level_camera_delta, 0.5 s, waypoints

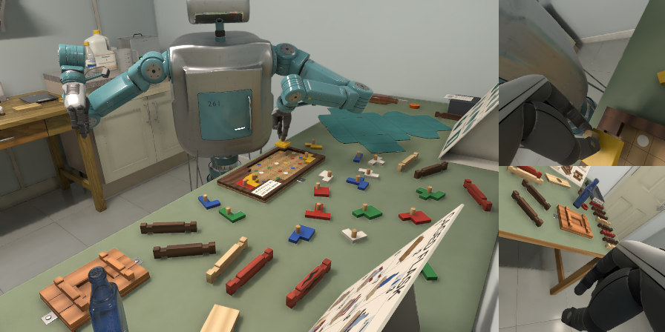R -485 335 952, 0 100 0, 20 0 -98, 12, tips 15 28 125, 15 65 126, 7 43 74. L 105 455 1189, 0 100 -1, 38 -1 -92, 2, tips 15 -33 124, 16 -56 126, 6 -44 69. Base. Camera 1310, -1 43 90, 100 3 0

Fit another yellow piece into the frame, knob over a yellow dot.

R500500500500500500501t500500499i500500500m500500500 L497527506501504500498t501496499i501505498m500500500 B500500500
